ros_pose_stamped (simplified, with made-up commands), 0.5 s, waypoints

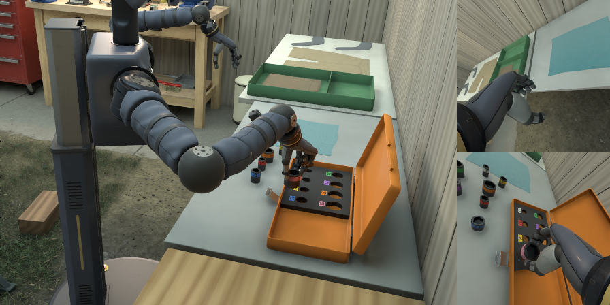R 500 -245 99, 0 0 -100, 81 58 -1, 37, tips 15 21 124, 25 73 126, 7 73 125, -10 42 56, -22 41 51. L 436 468 205, 0 0 -100, -100 -6 0, 60, tips 15 -9 124, 21 -84 126, 4 -85 125, -12 -85 122, -28 -87 109. Base. Camera 73 -1358 726, 19 88 -44, 98 -19 5
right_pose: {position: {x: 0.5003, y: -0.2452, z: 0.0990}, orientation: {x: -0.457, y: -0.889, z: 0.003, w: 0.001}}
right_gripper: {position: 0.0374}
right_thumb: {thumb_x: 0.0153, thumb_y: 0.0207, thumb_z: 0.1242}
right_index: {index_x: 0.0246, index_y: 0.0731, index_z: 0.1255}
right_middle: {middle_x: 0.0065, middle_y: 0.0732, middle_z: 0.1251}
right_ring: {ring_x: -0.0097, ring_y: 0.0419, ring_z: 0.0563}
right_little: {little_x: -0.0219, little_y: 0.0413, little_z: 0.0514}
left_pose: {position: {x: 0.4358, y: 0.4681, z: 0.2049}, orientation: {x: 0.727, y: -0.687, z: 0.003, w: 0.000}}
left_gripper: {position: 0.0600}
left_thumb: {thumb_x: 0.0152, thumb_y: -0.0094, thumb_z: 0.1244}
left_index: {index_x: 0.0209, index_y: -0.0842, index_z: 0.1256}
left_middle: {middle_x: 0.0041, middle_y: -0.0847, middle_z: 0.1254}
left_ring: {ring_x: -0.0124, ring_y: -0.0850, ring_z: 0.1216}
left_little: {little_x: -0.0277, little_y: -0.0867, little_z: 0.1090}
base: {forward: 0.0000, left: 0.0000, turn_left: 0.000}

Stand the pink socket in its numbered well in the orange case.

right_pose: {position: {x: 0.5748, y: -0.2799, z: 0.0997}, orientation: {x: -0.613, y: -0.790, z: 0.004, w: -0.001}}
right_gripper: {position: 0.0226}
right_thumb: {thumb_x: 0.0172, thumb_y: 0.0430, thumb_z: 0.1189}
right_index: {index_x: 0.0229, index_y: 0.0613, index_z: 0.1232}
right_middle: {middle_x: 0.0060, middle_y: 0.0621, middle_z: 0.1217}
right_ring: {ring_x: -0.0107, ring_y: 0.0428, ring_z: 0.0554}
right_little: {little_x: -0.0218, little_y: 0.0422, little_z: 0.0505}
left_pose: {position: {x: 0.4362, y: 0.4682, z: 0.2046}, orientation: {x: 0.727, y: -0.687, z: 0.004, w: -0.002}}
left_thumb: {thumb_x: 0.0153, thumb_y: -0.0097, thumb_z: 0.1244}
left_index: {index_x: 0.0210, index_y: -0.0837, index_z: 0.1256}
left_middle: {middle_x: 0.0041, middle_y: -0.0842, middle_z: 0.1254}
left_ring: {ring_x: -0.0124, ring_y: -0.0854, ring_z: 0.1216}
left_little: {little_x: -0.0274, little_y: -0.0865, little_z: 0.1095}
base: {forward: -0.0003, left: -0.0001, turn_left: 0.000}
